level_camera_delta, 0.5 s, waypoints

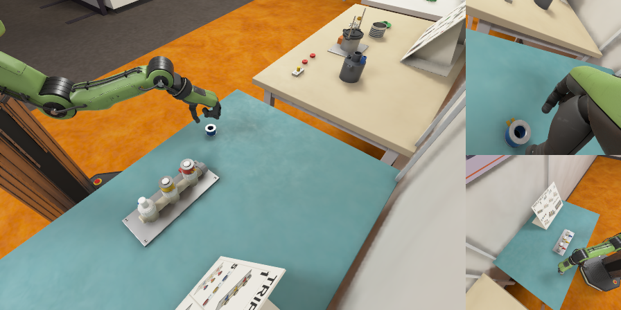R -107 557 618, -1 100 0, 97 1 23, 32, tips 15 14 124, 15 79 125, 6 44 74, -10 40 66. Base. Camera 641, -3 77 63, 100 4 0

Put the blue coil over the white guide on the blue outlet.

R503516512500499499499t500500500i500500500m500500500r500500500 B500500500
